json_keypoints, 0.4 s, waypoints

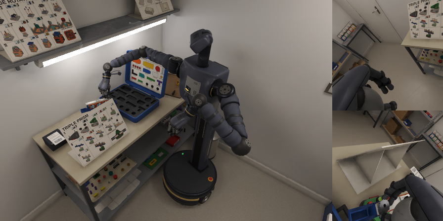R 473 -559 210, -1 -1 -100, 80 60 -2, 18, tips 14 31 124, 24 65 125, 6 62 124, -10 40 61, -21 40 55. L 437 202 389, -1 0 -100, -94 34 1, 21, tips 15 -29 125, 24 -65 125, 7 -65 125, -10 -41 66, -21 -39 60. Base. Camera 995 766 1192, -50 -58 -64, -77 64 2
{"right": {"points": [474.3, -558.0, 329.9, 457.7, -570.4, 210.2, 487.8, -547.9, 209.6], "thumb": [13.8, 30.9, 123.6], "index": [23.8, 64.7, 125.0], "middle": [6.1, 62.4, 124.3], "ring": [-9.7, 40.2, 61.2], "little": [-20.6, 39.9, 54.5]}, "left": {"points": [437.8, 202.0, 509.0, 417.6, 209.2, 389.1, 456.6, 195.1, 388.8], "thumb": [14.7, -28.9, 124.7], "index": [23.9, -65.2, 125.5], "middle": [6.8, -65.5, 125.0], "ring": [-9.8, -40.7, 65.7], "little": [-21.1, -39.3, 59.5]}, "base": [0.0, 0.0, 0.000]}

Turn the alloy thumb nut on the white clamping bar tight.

{"right": {"points": [473.2, -556.3, 331.1, 462.7, -557.5, 211.0, 484.9, -556.0, 211.2], "thumb": [17.8, 47.9, 118.6], "index": [22.7, 56.1, 122.4], "middle": [5.9, 55.1, 121.3], "ring": [-9.7, 40.6, 57.7], "little": [-20.6, 39.8, 52.6]}, "left": {"points": [438.4, 202.0, 508.9, 418.3, 209.3, 389.0, 457.3, 195.1, 388.8], "thumb": [14.6, -28.4, 124.9], "index": [24.1, -65.6, 125.8], "middle": [6.8, -65.3, 124.9], "little": [-21.7, -39.4, 59.0]}, "base": [-0.1, 0.0, 0.000]}
